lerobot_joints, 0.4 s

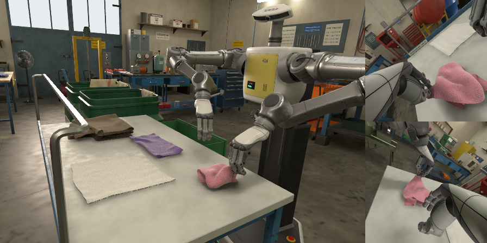R joints 89 27 -96 113 49 -43 58, 510 171 928, -1 0 -100, 40 92 -1, 38, tips 14 23 134, 25 78 135, 6 77 135, -11 78 131. L joints 33 93 -69 134 20 -50 88, 507 398 889, 3 1 -100, -100 -8 -3, 0, tips 19 -50 132, 28 -62 136, 5 -58 134, -11 -55 132. Torso joints 720. Base. Camera 977 976 1236, -40 -88 -26, -92 40 4
{"right_j1.pos": 89.0, "right_j2.pos": 26.6, "right_j3.pos": -95.8, "right_j4.pos": 112.7, "right_j5.pos": 49.4, "right_j6.pos": -42.5, "right_j7.pos": 57.8, "right_grip.pos": 37, "right_thumb_x.pos": 14.1, "right_thumb_y.pos": 23.4, "right_thumb_z.pos": 134.4, "right_index_x.pos": 24.7, "right_index_y.pos": 78.2, "right_index_z.pos": 135.1, "right_middle_x.pos": 6.4, "right_middle_y.pos": 77.3, "right_middle_z.pos": 135.3, "right_ring_x.pos": -11.3, "right_ring_y.pos": 78.0, "right_ring_z.pos": 131.2, "left_j1.pos": 33.0, "left_j2.pos": 92.9, "left_j3.pos": -68.7, "left_j4.pos": 133.9, "left_j5.pos": 19.8, "left_j6.pos": -49.5, "left_j7.pos": 88.3, "left_grip.pos": 0, "left_thumb_x.pos": 18.7, "left_thumb_y.pos": -50.2, "left_thumb_z.pos": 131.9, "left_index_x.pos": 27.6, "left_index_y.pos": -62.0, "left_index_z.pos": 136.2, "left_middle_x.pos": 5.3, "left_middle_y.pos": -58.5, "left_middle_z.pos": 134.2, "left_ring_x.pos": -11.0, "left_ring_y.pos": -54.7, "left_ring_z.pos": 131.6, "t1.pos": 720.0, "forward.pos": 0.0, "left.pos": 0.0, "turn_left.pos": 0.0}

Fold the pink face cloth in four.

{"right_j1.pos": 89.0, "right_j2.pos": 26.6, "right_j3.pos": -95.8, "right_j4.pos": 112.7, "right_j5.pos": 49.4, "right_j6.pos": -42.5, "right_j7.pos": 57.8, "right_grip.pos": 37, "right_thumb_x.pos": 14.3, "right_thumb_y.pos": 23.1, "right_thumb_z.pos": 134.5, "right_index_x.pos": 24.7, "right_index_y.pos": 78.3, "right_index_z.pos": 135.0, "right_middle_x.pos": 6.4, "right_middle_y.pos": 77.4, "right_middle_z.pos": 135.3, "right_ring_x.pos": -11.4, "right_ring_y.pos": 77.9, "right_ring_z.pos": 131.7, "left_j1.pos": 36.9, "left_j2.pos": 96.0, "left_j3.pos": -67.6, "left_j4.pos": 136.3, "left_j5.pos": 28.0, "left_j6.pos": -50.4, "left_j7.pos": 84.9, "left_grip.pos": 0, "left_thumb_x.pos": 21.6, "left_thumb_y.pos": -78.9, "left_thumb_z.pos": 115.9, "left_index_x.pos": 20.7, "left_index_y.pos": -38.4, "left_index_z.pos": 125.1, "left_middle_x.pos": 5.6, "left_middle_y.pos": -49.8, "left_middle_z.pos": 129.5, "left_ring_x.pos": -11.0, "left_ring_y.pos": -54.6, "left_ring_z.pos": 131.6, "t1.pos": 720.0, "forward.pos": 0.0, "left.pos": -0.1, "turn_left.pos": 0.0}
